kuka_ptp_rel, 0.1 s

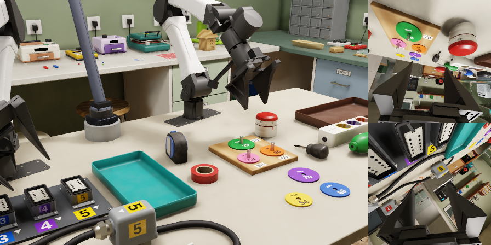R joints -36 -39 147 32 45 -9, 291 -326 110, 79 31 -54, -5 90 43, 75. L joints 7 -34 139 33 93 3, 315 276 111, 68 -3 -74, 4 100 0, 75. Camera 934 -550 422, -69 64 -34, 68 73 0

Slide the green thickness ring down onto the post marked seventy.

L: PTP_REL {A1 -3.04, A2 -0.62, A3 -0.58, A4 1.29, A5 -0.04, A6 -0.03}
L: GRIP(74.9)
